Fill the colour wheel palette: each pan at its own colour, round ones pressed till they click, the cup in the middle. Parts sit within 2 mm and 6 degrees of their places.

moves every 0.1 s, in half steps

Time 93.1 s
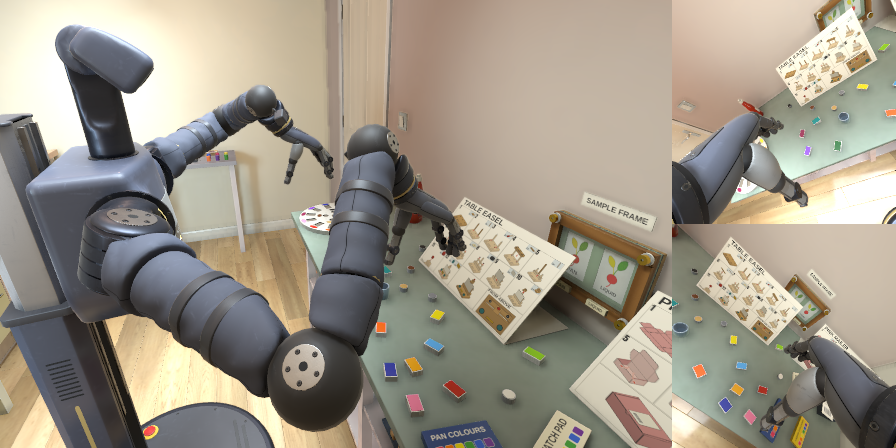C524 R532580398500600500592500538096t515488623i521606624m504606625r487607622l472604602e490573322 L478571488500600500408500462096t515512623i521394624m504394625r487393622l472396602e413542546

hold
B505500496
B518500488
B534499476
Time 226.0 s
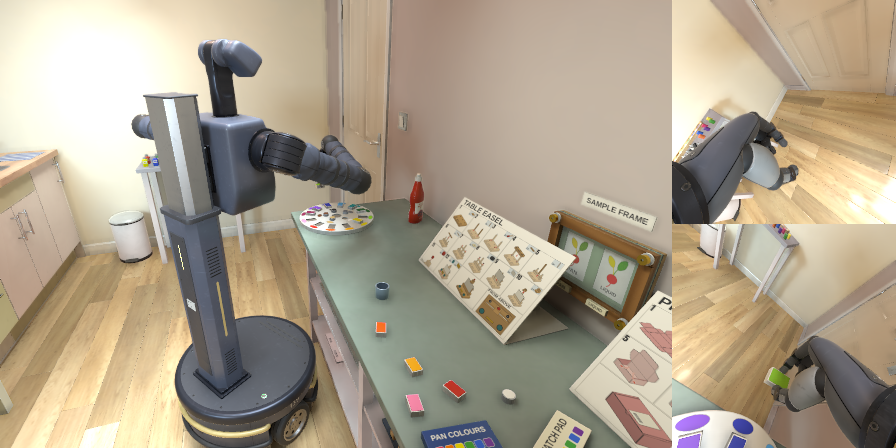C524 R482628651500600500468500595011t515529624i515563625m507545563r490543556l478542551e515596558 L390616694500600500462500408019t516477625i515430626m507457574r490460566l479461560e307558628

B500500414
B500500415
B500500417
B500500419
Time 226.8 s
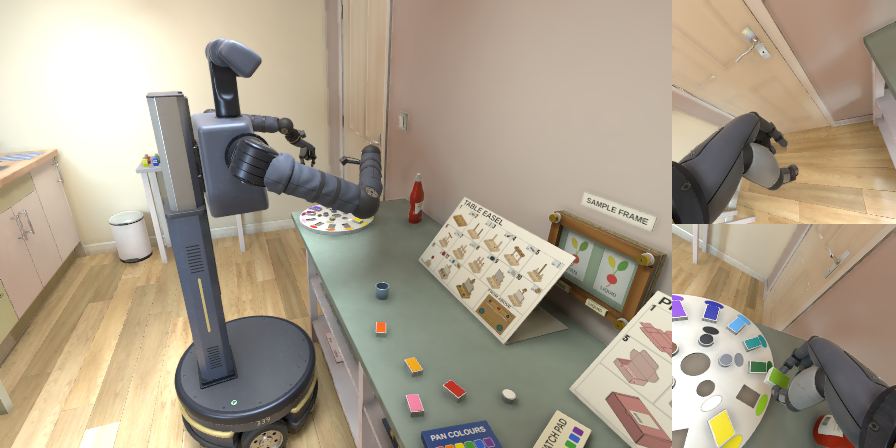C524 R529628603500600500515500599011t515529624i515563625m507545563r490543556l478542551e516596505 L467616684500600500424500435019t516477625i515430626m507457574r490460566l479461560e364558662

B500500438
B500500443
B501500449
R499498502 B501500455
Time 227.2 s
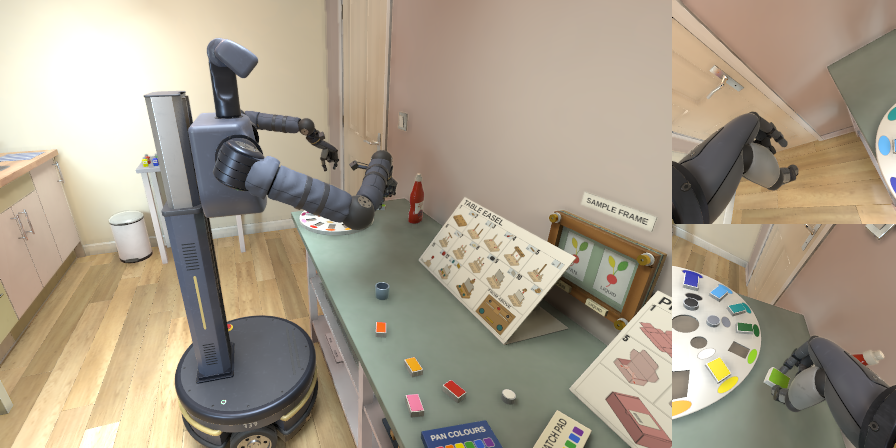C524 R539628584500600500529500596011t515529624i515563625m507545563r490543556l478542551e510596486 L489616673500600500415500447019t516477625i515430626m507457574r490460566l479461560e388558668

B500500461
L497500501 B499500468
B500500475
B500500481
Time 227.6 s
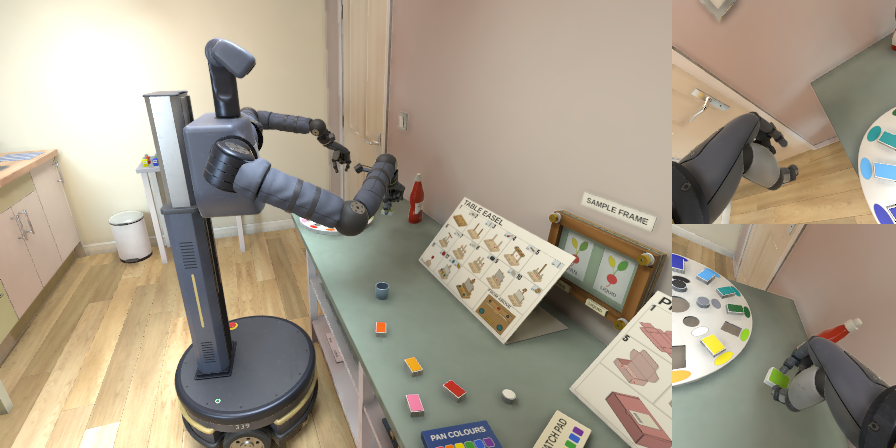C524 R543628571500600500539500592011t515529624i515563625m507545563r490543556l478542551e505596476 L502615664500600500410500456019t516477625i515430626m507457574r490460566l479461560e401558669

R499500502 B500500488
L499500502
hold
hold
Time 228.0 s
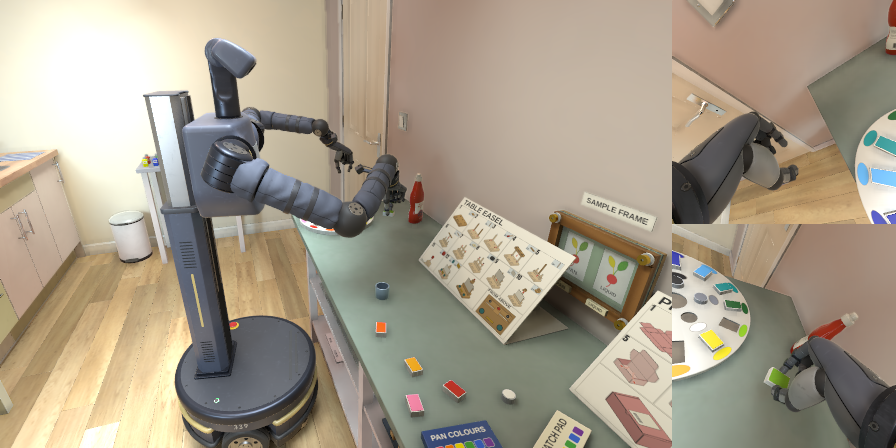C524 R544628568500600500541500591011t515529624i515563625m507545563r490543556l478542551e504596474 L505616662500600500409500458019t516477625i515430626m507457574r490460566l479461560e404558669

hold
R500500500
hold
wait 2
R489508513500496500500
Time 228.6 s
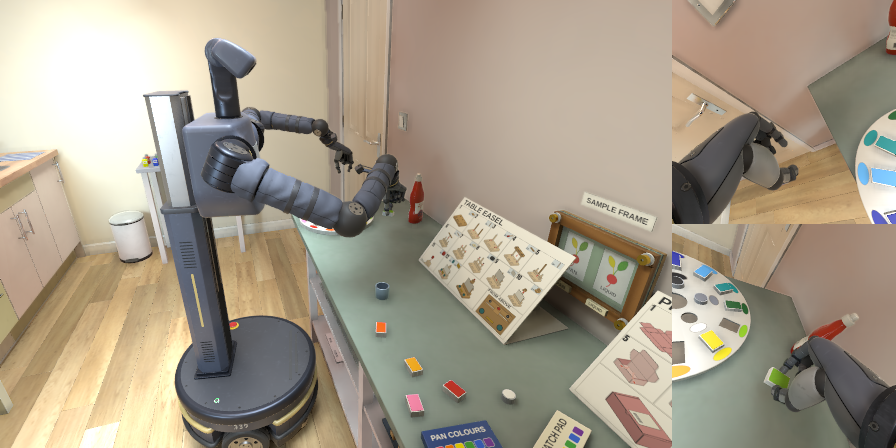C524 R544628568500600500541500591011t515529624i515563625m507545563r490543556l478542551e504596475 L505616662500600500409500458019t516477625i515430626m507457574r490460566l479461560e404558669

R478516529500494500500
R466522546500490500500
R461522557500488500500t500513497
R454520565500486500500
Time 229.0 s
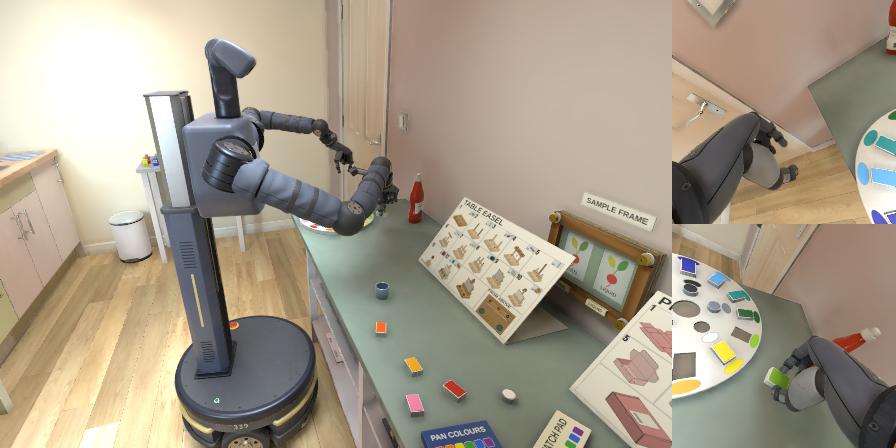C524 R538632577500600500534500594011t515529624i515563625m507545563r490543556l478542551e503598481 L505616662500600500409500458019t516477625i515430626m507457574r490460566l479461560e404558669

R451518568500486500500
R450518570500486500500e494492551
R450518570502486501500e504472545
R458520560503486499500e509464539
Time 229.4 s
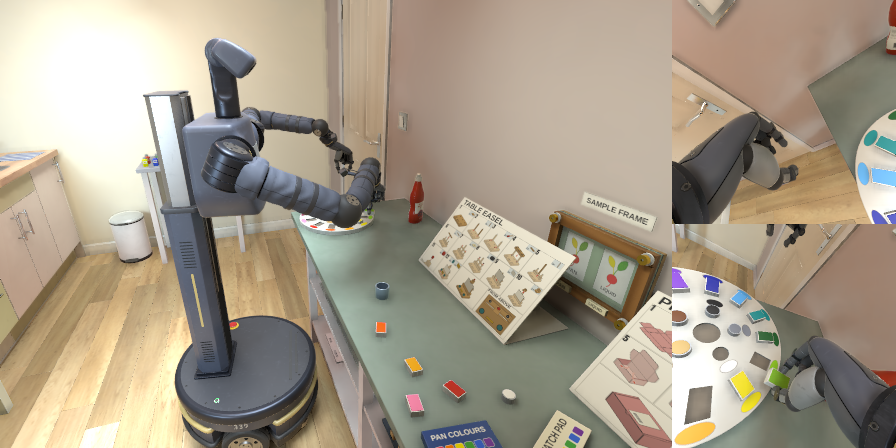C524 R527636592500600500524500597011t515528624i515563625m507545563r490543556l478542551e502596492 L505616662500600500409500458019t516477625i515430626m507457574r490460566l479461560e404558669

R466524546501488498500t501515496e506468533
R478522529500492500500e503478524
R489516515500494500500e500488513
R496510505e503492505
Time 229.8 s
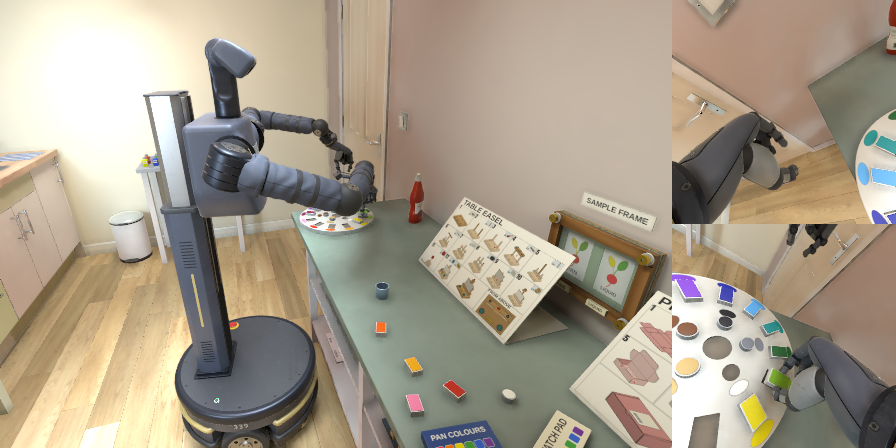C524 R522641600500600499517500599011t514528624i515563625m507545563r490543556l478542551e503591498 L505616662500600500409500458019t516477625i515430626m507457574r490460566l479461560e404558669

Re504490501
R500502500
R500500500502500501500
hold
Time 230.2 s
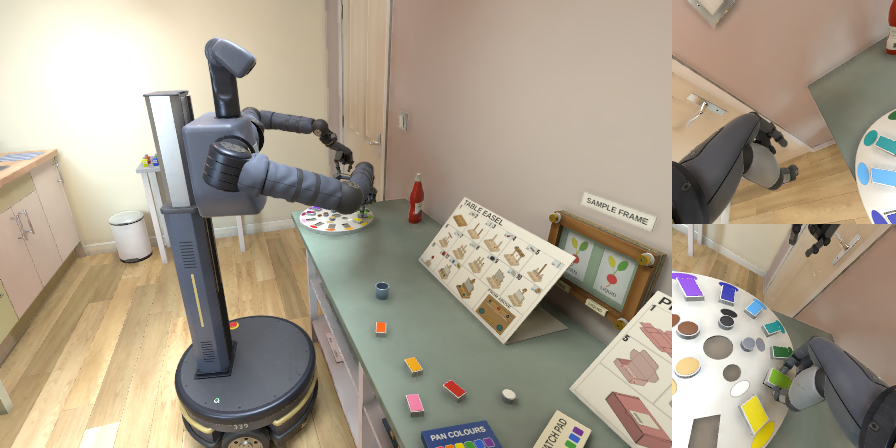C524 R522642600500600500517500599011t514528624i515563625m507545563r490543556l478542551e503590498 L505616662500600500409500458019t516477625i515430626m507457574r490460566l479461560e404557669

hold
R502502501500504500500t502515496
R502504501500508500500
R502510501
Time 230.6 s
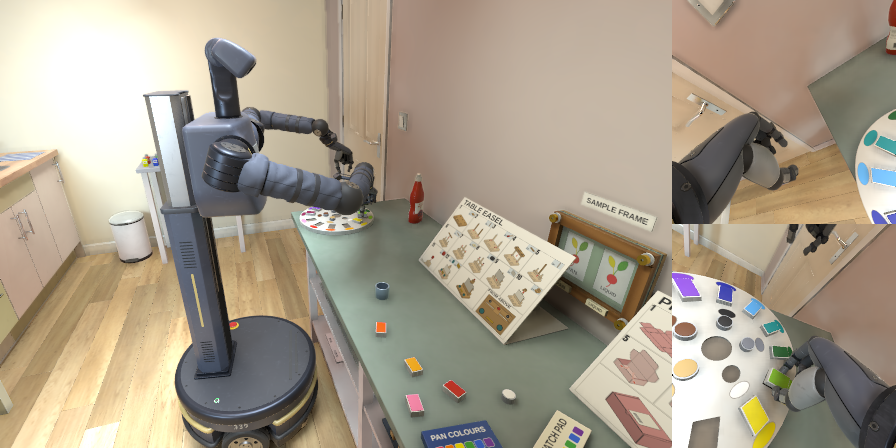C524 R522642600500600500519500598011t515528624i515563625m507545563r490543556l478542551e503590498 L505616662500600500409500458019t516477625i515430626m507457574r490460566l479461560e404557669

R501514498
hold
R500504500
hold
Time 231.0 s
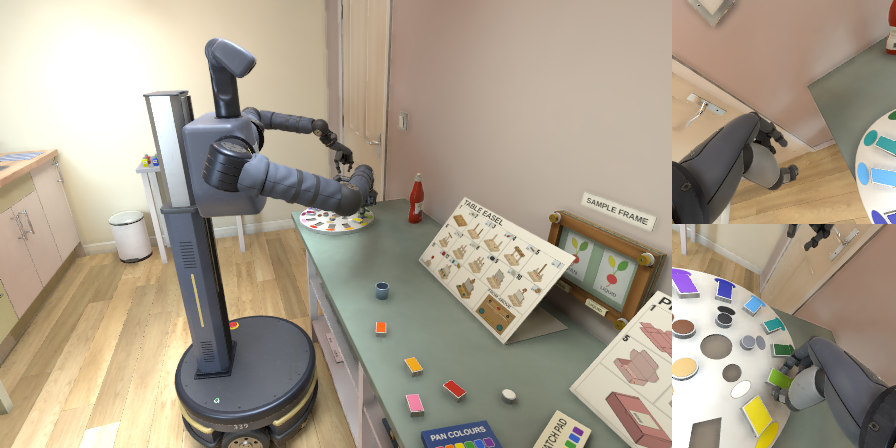C524 R523644600500600500520500598011t515528624i515563625m507545563r490543556l478542551e503591498 L505616662500600500409500458019t516477625i515430626m507457574r490460566l479461560e404557669

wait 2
Rt501507498i501493498
Rt499500500i500499500
Rt500498500i500501500
R501498498499502502500t500497500i500503500
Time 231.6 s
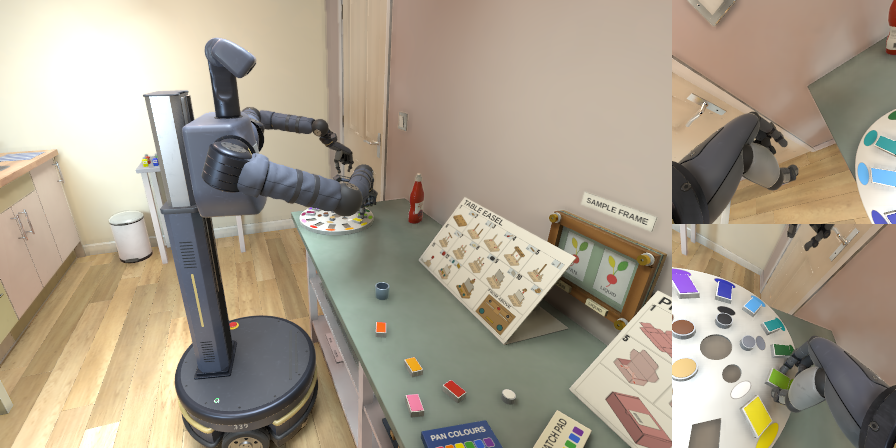C524 R522644600500600500520500598014t514526625i515565625m507545563r490543556l478542551e503591498 L505616662500600500409500458019t516477625i515430626m507457574r490460566l479461560e404557669

R501484496499504502500t500497500i500504500
R503470490500506500500t500493500i500508500m500500502r500499502l500499501e513480487
R508466469501514498500t501495500m500499507r500497503l500500503e522470465
R513470445500520500500m500498507r500498506l500499503
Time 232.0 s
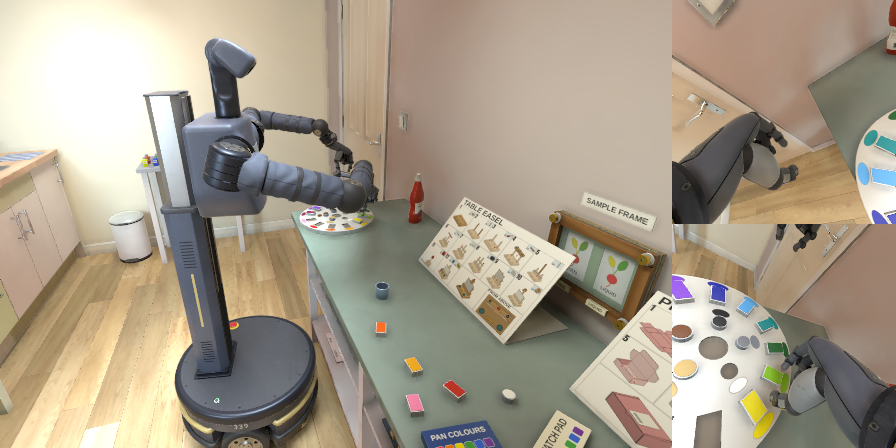C524 R524638596500600500528500596023t515520624i515572625m507544567r490541558l478541553e505588495 L505616662500600500409500458019t516477625i515430626m507457574r490460566l479461560e404558669

R522478419500524500500m499499507r500499504l501498506
R526488399500524500500m499500505
R529494390500524500500r500500502
R527498389499524502500r500500502l500500502e503494400
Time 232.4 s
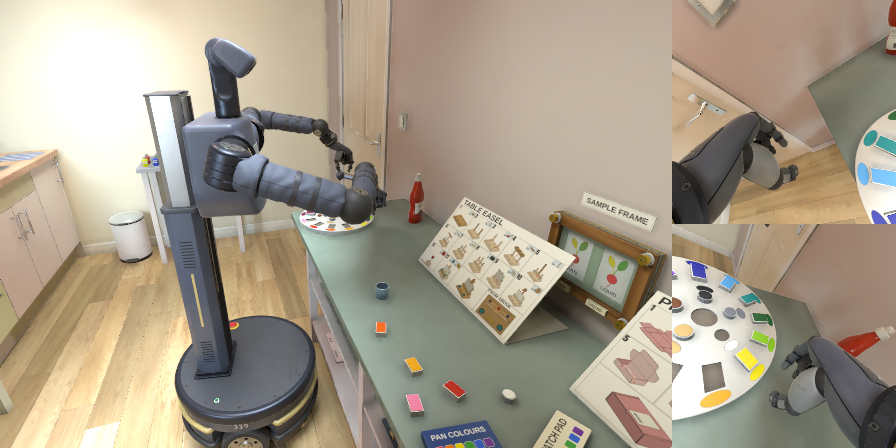C524 R529636574500600501545499589024t515520624i515573625m506543573r490540563l479539558e508587475 L505616662500600500409500458019t516477625i515430626m507457574r490460566l479461560e404557669

R527502391497524501500m500500501r500500502e496494402
R529502392497524501500r500500502e488498406
R529500390500524500500r500500502e481498408
R529500390500524500500r500500502
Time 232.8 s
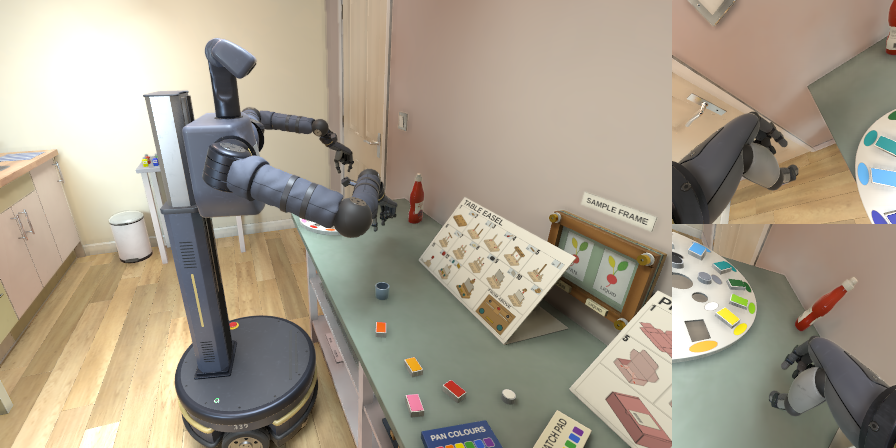C524 R535636551500600500560500580024t515520624i515573625m506543574r490540565l478539559e505586454 L505616662500600500409500458019t516477625i515430626m507457574r490460566l479461560e404558669

R529500392500524500500
R529500392499524502500
R529500392497522501500
R529500390498524499500e463482425
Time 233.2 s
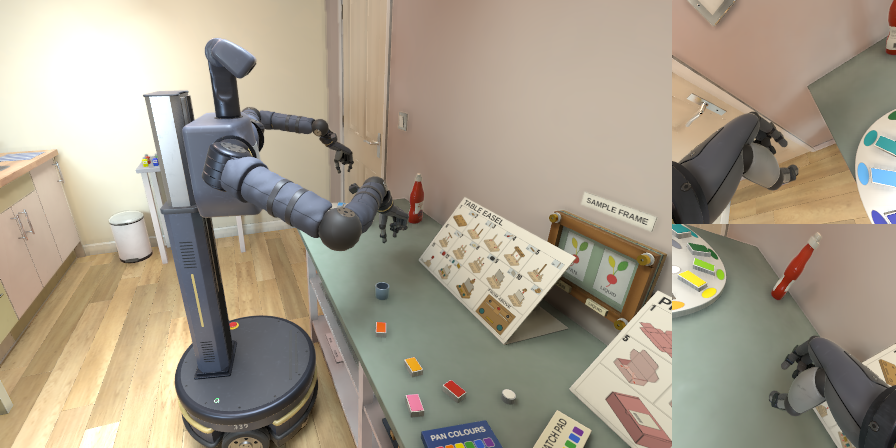C524 R541636527500600500573500568024t515520624i515573625m506543574r490540566l478539559e498585436 L505616662500600500409500458019t516477625i515430626m507457574r490460566l479461560e404558669

R529500390500524500500
R529500390500524500500
R527500391500524500500
R527500391500524500500
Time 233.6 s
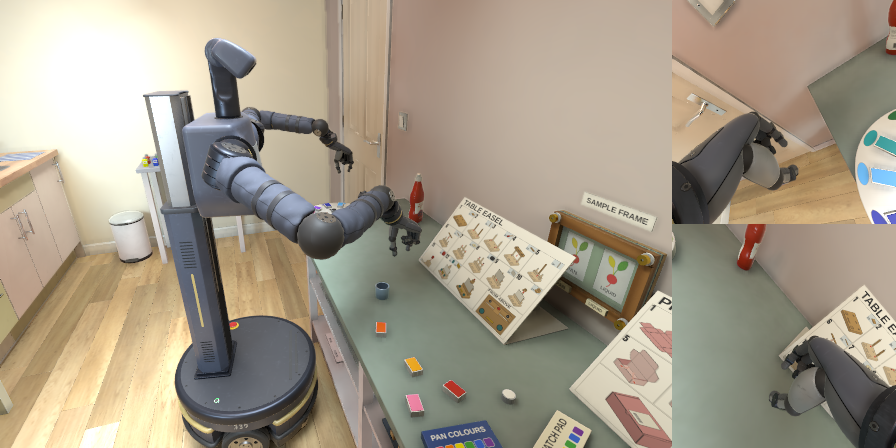C524 R546636503500600500584500554024t515520624i515573625m506543574r490540566l478539559e488582421 L505616662500600500409500458019t516477625i515430626m507457574r490460566l479461560e404558669

R529500392499524502500
R529500390497524501500e458478455
R529500390498524499500e459478459
R529500392500524500500e458478461
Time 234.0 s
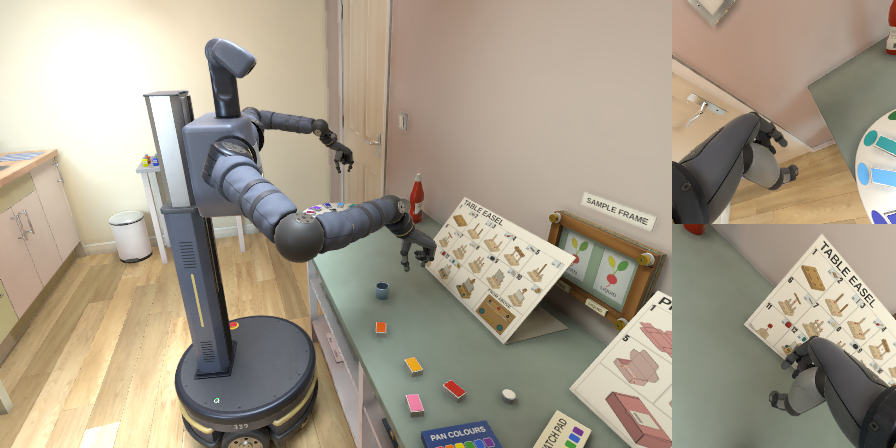C524 R552636482500600500592500540024t515520624i515573625m506543574r490540566l478539559e478578411 L505616662500600500409500458019t516477625i515430626m507457574r490460566l479461560e404558669

R529500392500524500500
R529498392500524500500
R529500392500524500500
R527500389500524500500
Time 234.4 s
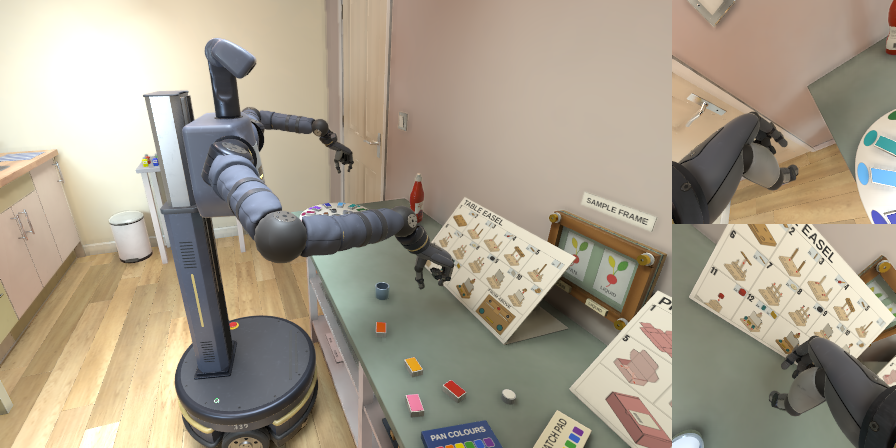C524 R558636456499600500598500521024t515520624i515573625m506543574r490540566l478539559e470575405 L505616662500600500409500458019t516477625i515430626m507457574r490460566l479461560e404558669

R527500389498524499500
R529500392498524499500
R529500392500524500500
R529500392500524500500e493492496
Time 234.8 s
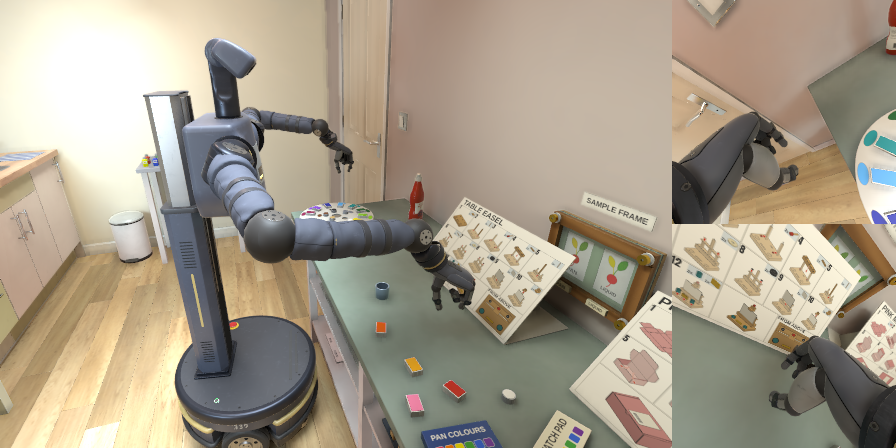C524 R564636432499600500600501503024t515520624i515573625m506543574r490540566l478539559e466573402 L505616662500600500409500458019t516477625i515430626m507457574r490460566l479461560e404558669

R529500390498524499500e501490498
R529498390498524499500
R529500392500524500500
R529502392500524500500
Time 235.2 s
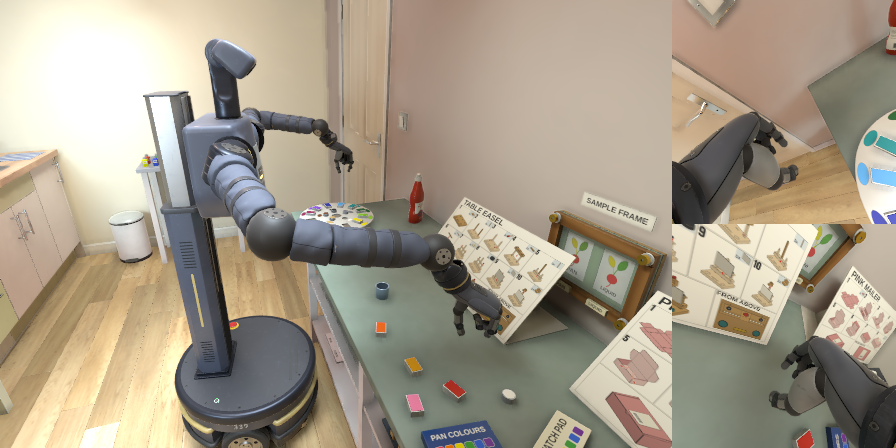C524 R570636408499600501599501485024t515520624i515573625m506543574r490540566l478539559e467572403 L505616662500600500409500458019t516477625i515430626m507457574r490460566l479461560e404558669

R527506391498524499500
R527510395498524499500
R523518409498524499500
R519522428498522499500
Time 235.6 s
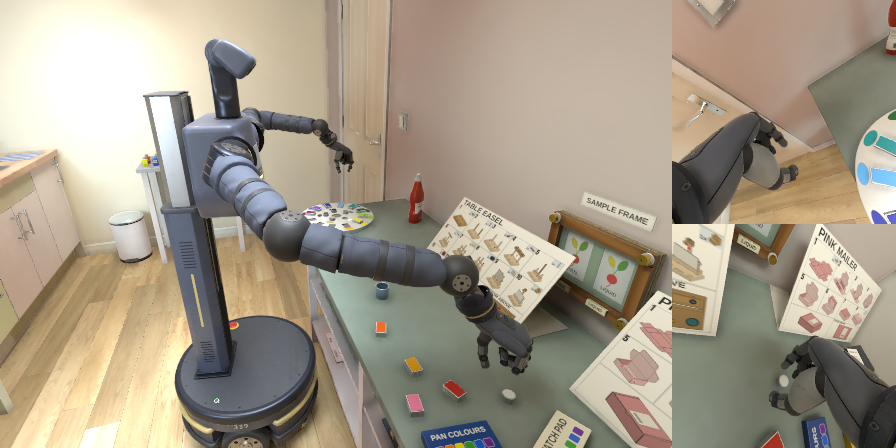C524 R575639387499600500595501468024t515520624i515573625m506543574r490540566l478539559e474575407 L505616662500600500409500458019t516477625i515430626m507457574r490460566l479461560e404558669

R513524452498516499500
R509520473498510499500
R504516487
R502512492
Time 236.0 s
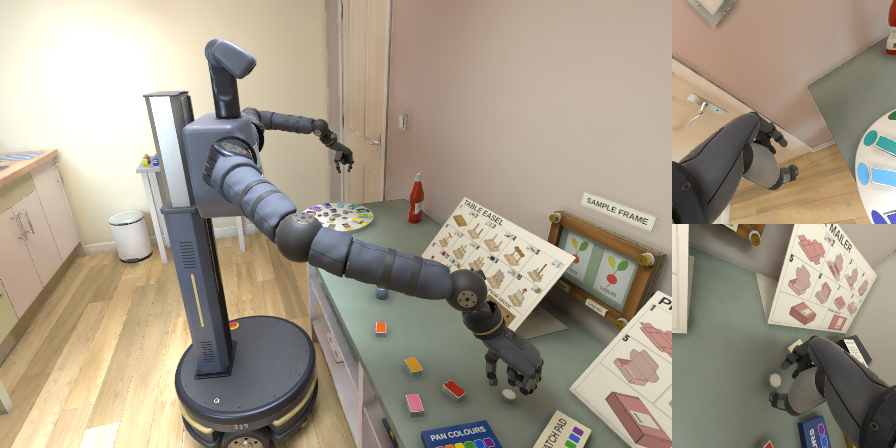C524 R577643382499600500592501462024t515520624i515573625m506543574r490540566l478539559e479578411 L505616662500600500409500458019t516477625i515430626m507457574r490460566l479461560e404558669

hold
hold
hold
R502514501t500505500i500495500
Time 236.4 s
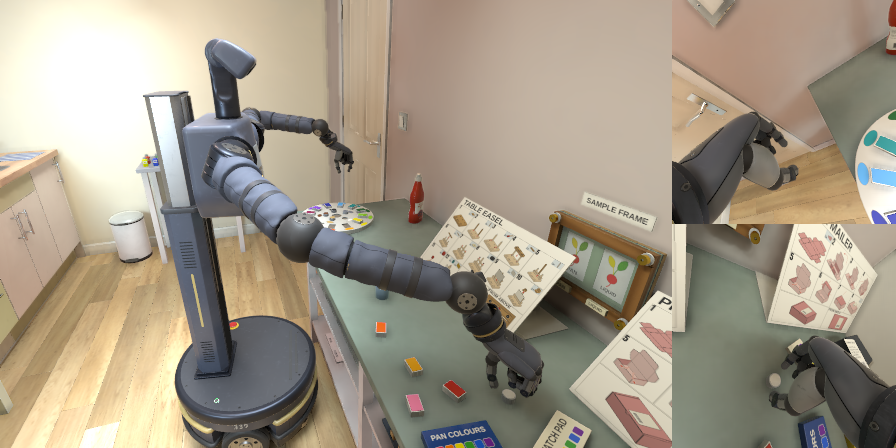C524 R577643381499600500592500462023t515520624i515573625m506543574r490540566l478539559e479578412 L505616662500600500409500458019t516477625i515430626m507457574r490460566l479461560e404558669

R502526501501500498500
R502522501t500505500i500495500
R501510498t500504500i500495500
Rt500504500i500495500
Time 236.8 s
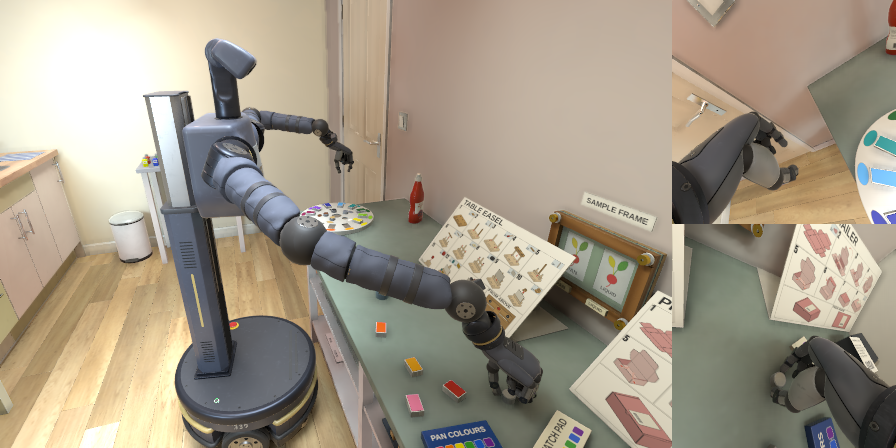C524 R577647381500600500592500462015t515526624i515568626m506543574r490540566l478539559e480580413 L505616662500600500409500458019t516477625i515430626m507457574r490460566l479461560e404558669

Rt500504500i500495500
Rt500505500i500494500
Rt500501500i500498500
Rt500506498i501494498m500500499r500500499
R500496500t501511497i502489496m500500497r500500497l501500497
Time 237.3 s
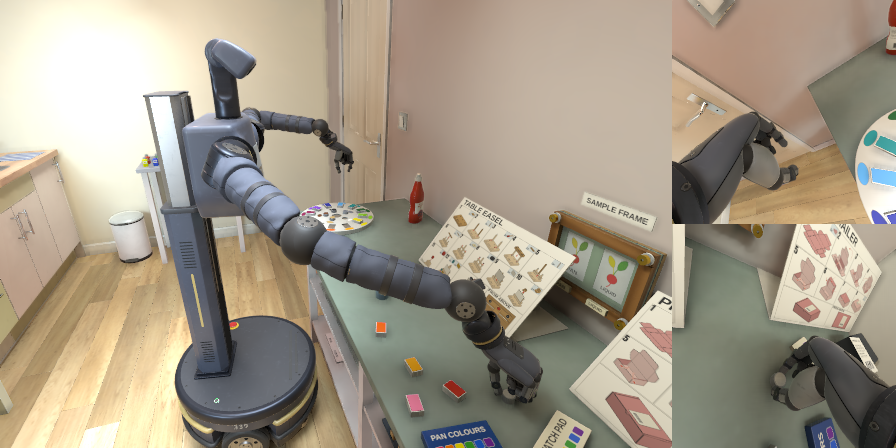C524 R577647381500600500592500462010t515528625i516564626m506543574r490540566l478539559e480580413 L505616662500600500409500458019t516477625i515430626m507457574r490460566l479461560e404558669

R499482504500498500500t501515495i502486495
R497468510500496500500t501514496m500500497r500500497
R489458526500490500500t501515496i502486496m500500497r500500497l500500498e473472472
R482458549500486500500t501514496m500500497r500500497l500500498
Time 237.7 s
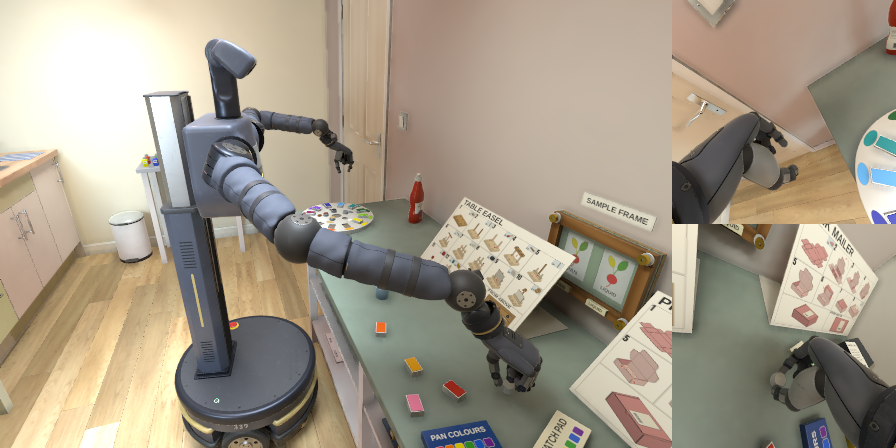C524 R576642384500600500594500465009t516529624i516563625m506544570r490540562l479539556e477577410 L505616662500600500409500458019t516477625i515430626m507457574r490460566l479461560e404558669

R472464575500484500500m500500497r500500497l500501498
R465474594502482501500
R462486603502482501500m500500497r500501497l500501498
R464492604502482501500
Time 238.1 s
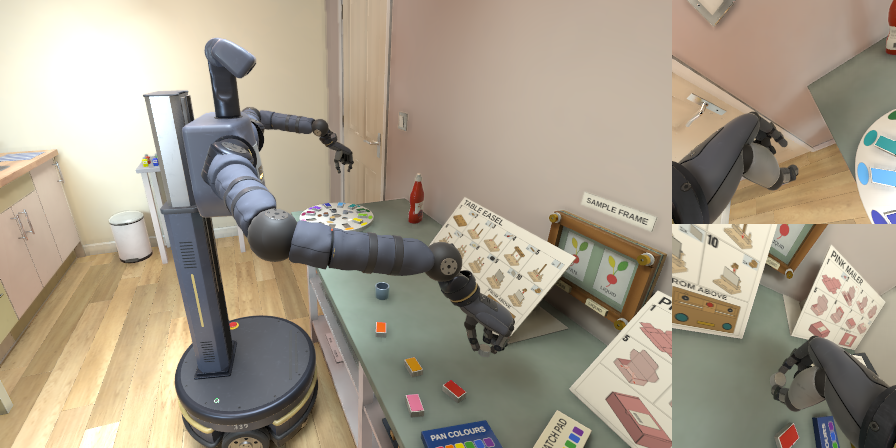C524 R570636403501600500597499477009t516529624i516563626m506544566r490540559l479540554e467572403 L505616662500600500409500458019t516477625i515430626m507457574r490460566l479461560e404557669

R464498604501482503500m500500497l500501498
R464500604499484502500m500501498r499501499l500501498
R464500604500484500500
R464500604502482501500e495492496
